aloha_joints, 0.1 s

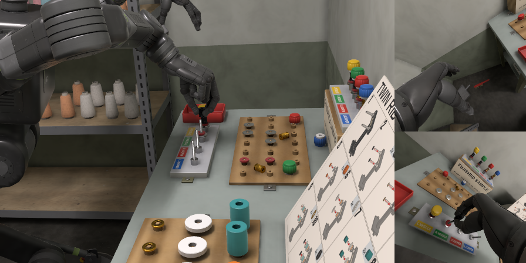R joints 132 50 -118 130 -117 77 -82, 473 -203 96, 4 -1 -100, 97 -26 4, 6, tips 15 36 124, 24 57 125, 6 57 125, -10 41 57, -22 42 51. L joints 96 61 -55 122 73 -99 55, 468 253 196, 0 0 -100, -100 0 0, 96, tips 15 12 123, 21 -106 124, 4 -106 125, -13 -107 122, -28 -104 102. Torso joints 177. Base. Camera 363 -1309 508, 8 92 -39, 99 -12 -7
[1.673, 1.057, -0.953, 2.137, 1.277, -1.721, 0.953, 1.00, 0.015, 0.012, 0.123, 0.021, -0.106, 0.124, 0.004, -0.106, 0.125, -0.013, -0.107, 0.122, -0.028, -0.104, 0.102, 2.298, 0.880, -2.059, 2.266, -2.040, 1.353, -1.440, 0.06, 0.015, 0.036, 0.124, 0.024, 0.057, 0.125, 0.006, 0.057, 0.125, -0.010, 0.041, 0.057, -0.022, 0.042, 0.051, 0.177, 0.000, 0.000, 0.000]

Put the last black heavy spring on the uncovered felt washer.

[1.673, 1.057, -0.953, 2.137, 1.277, -1.721, 0.953, 1.00, 0.015, 0.012, 0.123, 0.021, -0.106, 0.124, 0.004, -0.106, 0.125, -0.013, -0.107, 0.122, -0.028, -0.104, 0.102, 2.296, 0.866, -2.053, 2.276, -2.030, 1.365, -1.422, 0.00, 0.015, 0.043, 0.122, 0.023, 0.053, 0.123, 0.006, 0.054, 0.123, -0.010, 0.043, 0.056, -0.022, 0.042, 0.051, 0.177, 0.000, 0.000, 0.000]
